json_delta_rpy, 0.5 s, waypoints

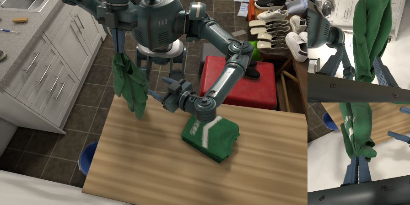R 433 -25 1322, 38 -8 -92, 19 98 0, 4. L 474 104 1188, -52 -79 -33, 83 -55 1, 66. Base. Camera 837 200 1738, -46 -16 -87, -19 98 -8

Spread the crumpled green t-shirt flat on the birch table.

{"right": {"position": {"x": -0.2, "y": 0.1, "z": 0.1}, "grip": 0.06}, "left": {"position": {"x": -5.6, "y": -37.5, "z": -11.2}, "rotation": {"roll": -0.3, "pitch": 0.4, "yaw": -9.0}, "grip": 0.45}, "base": {"forward": -0.1, "left": -0.1, "turn_left": 0.0}}
